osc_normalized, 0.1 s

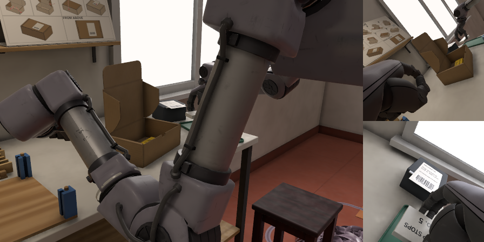R 621 -529 71, 4 9 -99, 93 -36 0, 47, tips 15 15 125, 23 77 125, 5 77 125, -12 43 56, -28 40 50. L 495 182 176, 28 -34 -90, -56 70 -44, 0, tips 33 -78 94, 27 -111 121, 5 -40 64, -11 -37 59, -27 -36 54. Base. Camera -124 616 472, 55 -77 -31, -81 -59 3

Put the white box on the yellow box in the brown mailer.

[-0.044, 0.102, 0.036, -0.012, 0.006, 0.071, 0.34, 0.000, 0.000, 0.000, 0.000, 0.000, 0.000, 0.000, 0.000, 0.000, 0.000, 0.000, 0.000, 0.000, 0.000, 0.000, 0.000, 0.000, 0.000, 0.000, 0.000, 0.000, 1.00, 0.000, 0.000, 0.000, 0.000, 0.000, 0.000, 0.000, 0.000, 0.000, 0.000, 0.000, 0.000, 0.000, 0.000, 0.000, 0.000, 0.000, 0.000]
